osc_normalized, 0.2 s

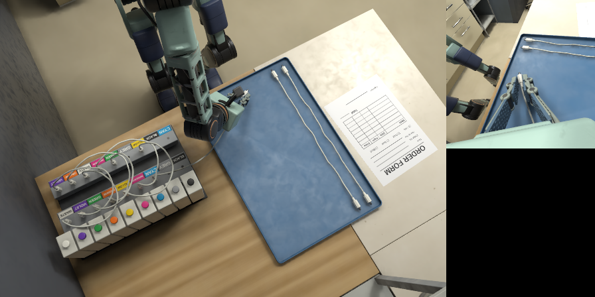R 439 39 48, -34 61 -72, 87 50 2, 12. Base. Camera 827 -225 1160, -23 12 -96, 45 89 0

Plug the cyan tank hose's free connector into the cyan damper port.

[-0.055, -0.098, 0.136, -0.106, -0.109, 0.119, 1.00, 0.000, 0.000, 0.000]
